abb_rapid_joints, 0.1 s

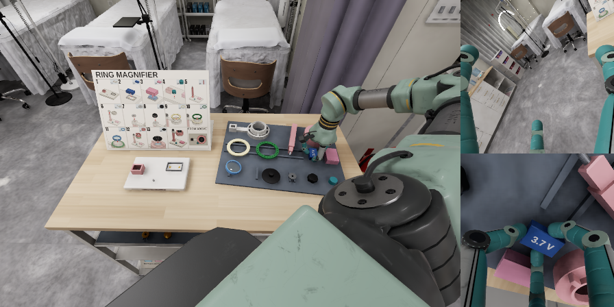R joints 46 94 -80 91 -105 66 -155, 273 -630 826, 0 0 -100, 68 -74 0, 31, tips 0 -23 146, 21 12 146, -21 12 146. L joints -39 28 81 131 -85 71 -157, 259 474 1122, 96 -27 -10, -28 -94 -19, 142, tips 0 82 147, 71 -41 147, -71 -41 147. Torso joints 392. Base. Head -40 49. Camera 81 -51 1424, 50 -42 -75, -64 -77 0
T_ROB_R: MoveAbsJ [45.8,94.3,-80.1,90.9,-104.8,65.5,-154.6], vmax, fine, tool0;
T_ROB_R: g_MoveTo 31.4;
T_ROB_R: Set_thumb [0.0,-23.2,145.8];
T_ROB_R: Set_index [20.9,11.7,146.2];
T_ROB_R: Set_middle [-21.0,11.8,146.1];
T_ROB_L: MoveAbsJ [-39.2,27.9,81.4,131.2,-85.1,71.2,-157.2], vmax, fine, tool0;
T_ROB_L: g_MoveTo 142.1;
T_ROB_L: Set_thumb [0.0,82.0,146.6];
T_ROB_L: Set_index [71.1,-41.0,146.5];
T_ROB_L: Set_middle [-71.1,-41.0,146.5];
Set_torso [391.9];
Set_base [0.0,0.0,0.0];
Set_head [-40.0,48.8];

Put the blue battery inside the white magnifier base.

T_ROB_R: MoveAbsJ [46.1,94.9,-79.5,91.5,-105.1,66.7,-154.9], vmax, fine, tool0;
T_ROB_R: g_MoveTo 16.8;
T_ROB_R: Set_thumb [0.0,-18.4,144.0];
T_ROB_R: Set_index [12.9,7.6,143.2];
T_ROB_R: Set_middle [-13.0,7.8,143.1];
